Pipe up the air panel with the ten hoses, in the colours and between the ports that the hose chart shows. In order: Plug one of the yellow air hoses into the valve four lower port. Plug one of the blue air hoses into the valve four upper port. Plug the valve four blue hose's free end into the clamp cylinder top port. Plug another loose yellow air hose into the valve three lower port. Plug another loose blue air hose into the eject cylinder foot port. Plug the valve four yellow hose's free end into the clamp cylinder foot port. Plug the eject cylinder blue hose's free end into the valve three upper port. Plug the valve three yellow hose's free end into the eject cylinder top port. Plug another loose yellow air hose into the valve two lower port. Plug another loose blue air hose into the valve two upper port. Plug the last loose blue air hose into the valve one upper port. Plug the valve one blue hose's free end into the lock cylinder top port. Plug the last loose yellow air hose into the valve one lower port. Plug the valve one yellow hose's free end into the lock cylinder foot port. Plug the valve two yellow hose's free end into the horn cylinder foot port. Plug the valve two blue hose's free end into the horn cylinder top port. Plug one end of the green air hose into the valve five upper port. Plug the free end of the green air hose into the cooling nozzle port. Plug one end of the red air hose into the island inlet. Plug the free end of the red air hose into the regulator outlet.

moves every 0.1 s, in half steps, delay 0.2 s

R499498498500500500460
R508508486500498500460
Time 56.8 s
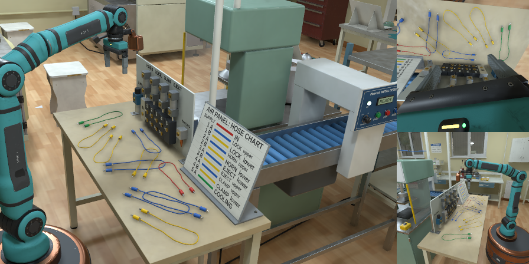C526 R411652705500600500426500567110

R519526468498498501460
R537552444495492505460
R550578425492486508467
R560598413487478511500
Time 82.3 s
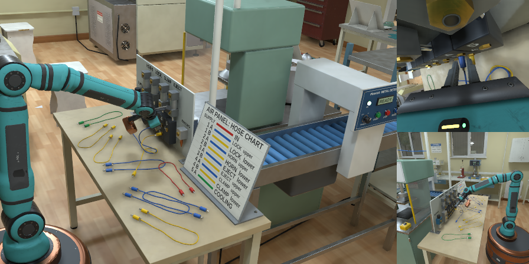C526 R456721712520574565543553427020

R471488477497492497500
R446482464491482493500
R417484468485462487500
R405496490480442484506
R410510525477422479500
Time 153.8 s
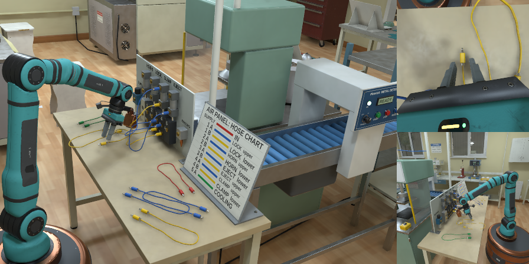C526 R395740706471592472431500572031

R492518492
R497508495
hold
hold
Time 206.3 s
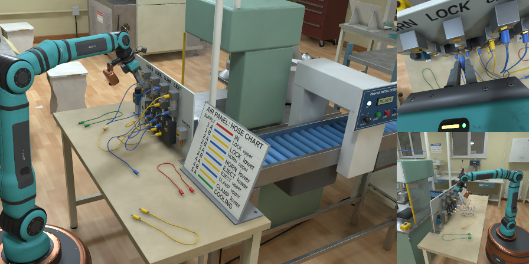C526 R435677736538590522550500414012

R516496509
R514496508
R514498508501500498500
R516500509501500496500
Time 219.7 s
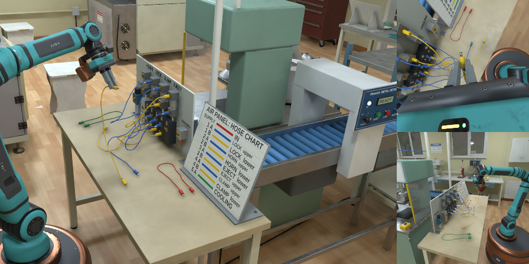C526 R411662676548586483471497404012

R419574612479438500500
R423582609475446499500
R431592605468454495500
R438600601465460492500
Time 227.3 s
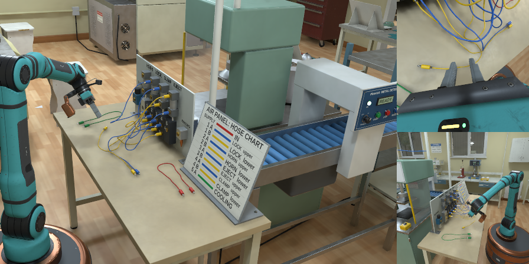C526 R386717714551582473505466406030

R535500362535568495500
R549504362529566492500
R561506365524560490500
R572510369517554490500
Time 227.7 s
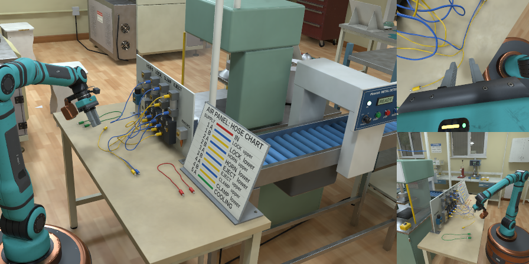C526 R391717691541587473465488407030

R583510374512548493500
R592514379508540494500
R599514385505534495500
R604522390501526496500
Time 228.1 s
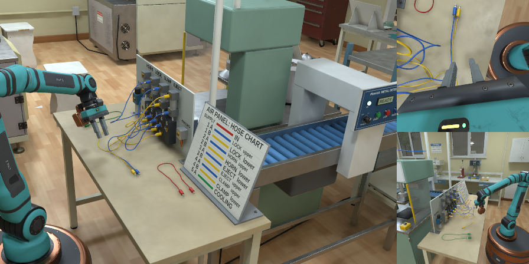C526 R405719668536588469438498422030

R608528397501520498500
R605538407499514498500
R595544421499508498500
R578542437499504498500
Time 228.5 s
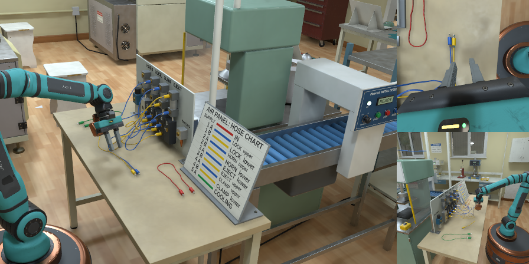C526 R423724650532588466427500432030

R561538453498502499500
R540526470
hold
hold
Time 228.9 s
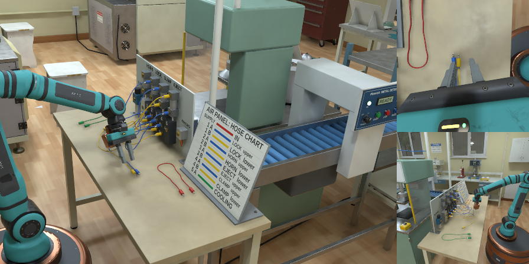C526 R434731641531588464425500434030

hold
R500498500
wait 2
R499498502
hold
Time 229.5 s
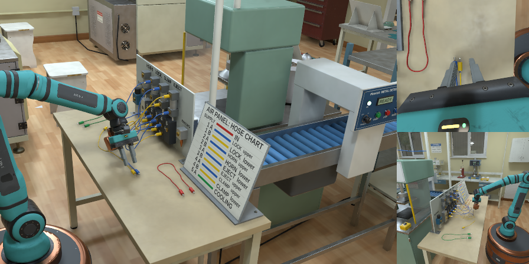C526 R435732640532588464425500433030

hold
hold
R499500498
R502510494501502498500
R505522491501504498500
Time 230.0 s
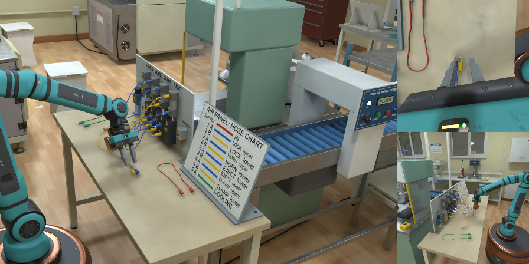C526 R435732641532588464425500433030

R510536486
R513540483
R513540483
R511536482
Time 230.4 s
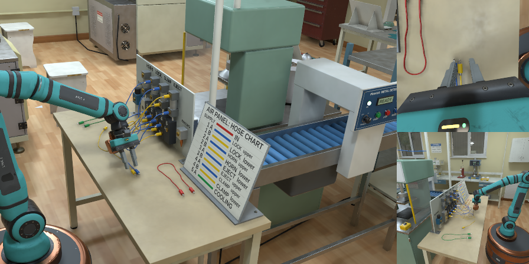C526 R437737639532587463424500435030

R510530486
R511522491
R513522497
R515522504
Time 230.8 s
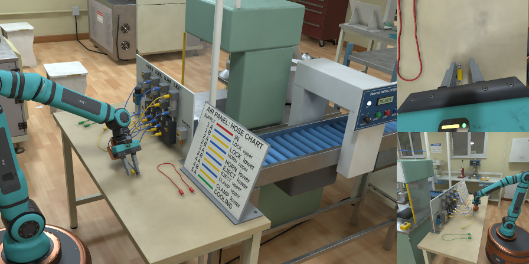C526 R439741637533587464424501435030

R517522515
R515522521
R509522521
R502522521
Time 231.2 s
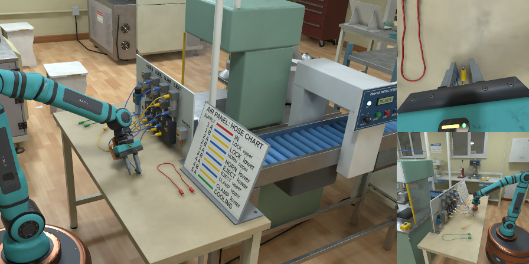C526 R441741638534587464424503435030

R500498500500500500500
hold
hold
hold
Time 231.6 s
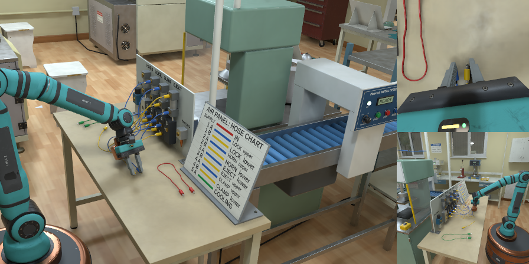C526 R442742640534587464424503435030

hold
hold
hold
R496498499499502502492
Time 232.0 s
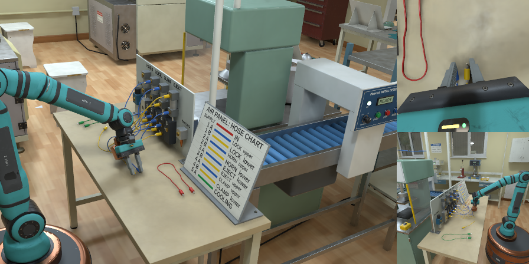C526 R442742640534587464424502435030

R495498496499506504500
R491498495498510506500
R489500495501510504500
R487504494
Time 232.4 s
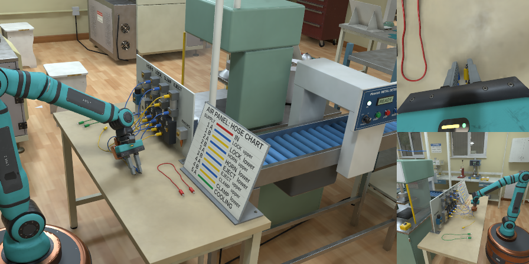C526 R441742639531587462422501437022

R488508497
R489510501
R500498500500500500500
hold
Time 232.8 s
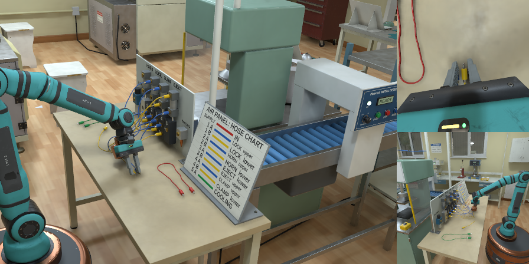C526 R440742639530587462420501440022

hold
hold
hold
hold
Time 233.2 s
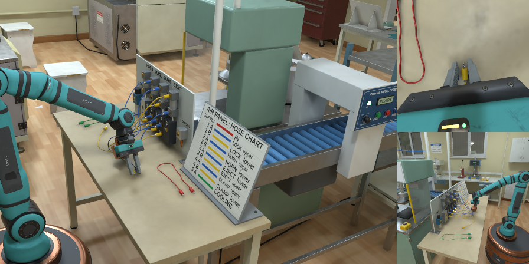C526 R440742639530588462420501440022

hold
R499496498
R499492496499502502500
R500490494499504502500
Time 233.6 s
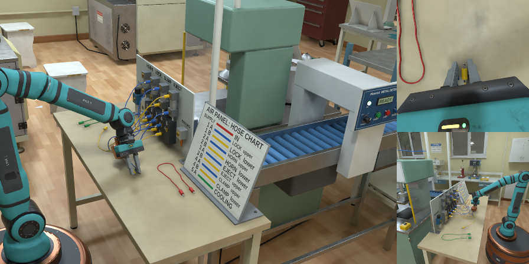C526 R440742639530588462420501440022

R496492491499508502500
R493496488500508500500
R493502490500508500500
R494506492
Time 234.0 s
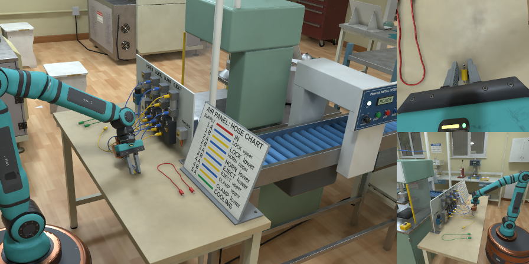C526 R440741638527588461418500443022

R497510497
R497512497
R495510496
R491506495
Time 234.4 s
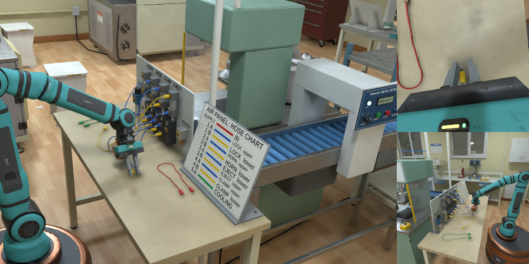C526 R439743637527588460417500444022

R489500495
R488498492
R488498492
R486498492500502500500
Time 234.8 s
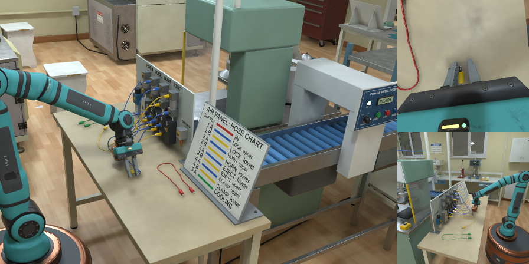C526 R438744636527588460417500444022

R485498494
R486498492500504500500
R486498492500506500500
hold
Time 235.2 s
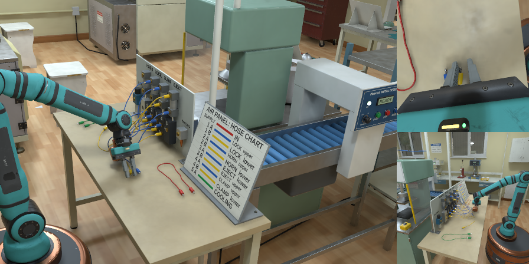C526 R436744635526588460416500445022

R498498499500504500500
R505498504500504500500
R511498505
R511498505500504500500
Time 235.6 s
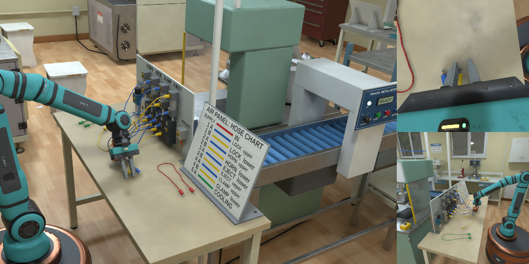C526 R435744634525588459415500448022

R511498505500504500500
R509498505
hold
hold
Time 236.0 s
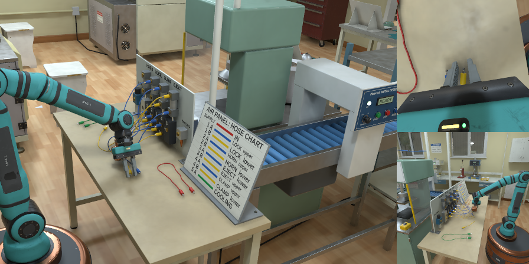C526 R437744636524588458414499450022

hold
R498498499
hold
hold
R496498499
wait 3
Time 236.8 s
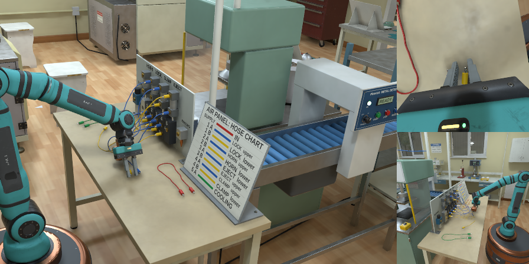C526 R437744636524588458414499450022

R498498499501502498504
R497498503
R493498509
R492498512
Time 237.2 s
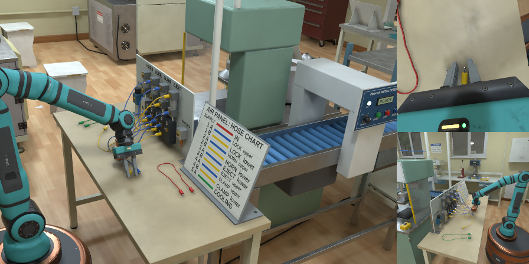C526 R437744636524588458413500450026

R492498512
R492498512500502500500
R493498510
R492498512
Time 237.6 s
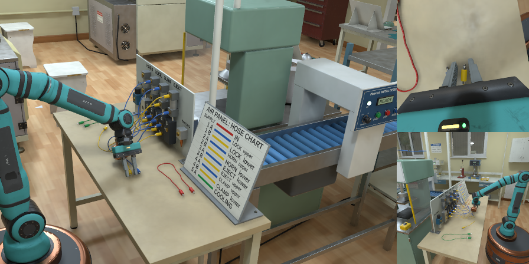C526 R436744638524588458413500450026

R492498512500502500500
R492498512
R492498512
R491498510
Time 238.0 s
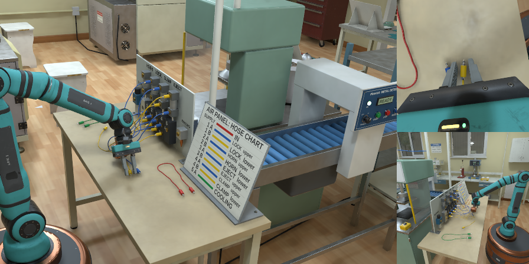C526 R435744640524588458413500452026

R491498510500502500500
R493498510
R492498512
hold
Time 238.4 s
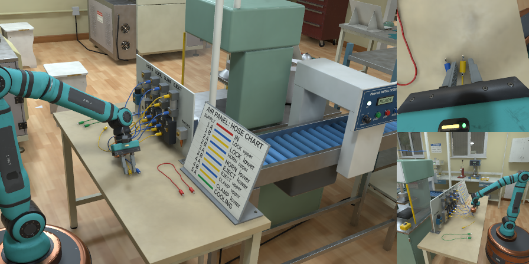C526 R434744642523587458412500452026

hold
hold
hold
R500500500501500498474
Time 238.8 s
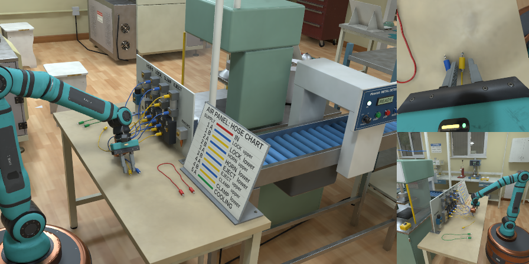C526 R433744643523587457412500452026

hold
hold
hold
hold
hold
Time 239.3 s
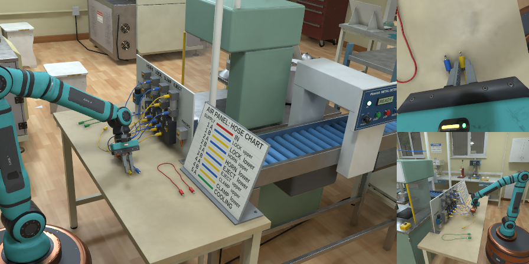C526 R433744644524587457412501452012

R493472496499490502500
R487442496499478502500
R471404500501462502500
R458384509502452501500
R443374525500444500500
R432376541498440499500
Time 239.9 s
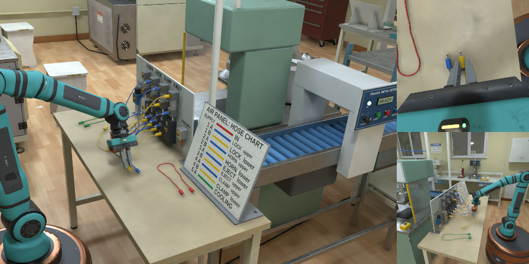C526 R430734644529588461420500440012

R426386562495438503500
R424396578495438505500
R425410595490438507500
R426420608486436506500
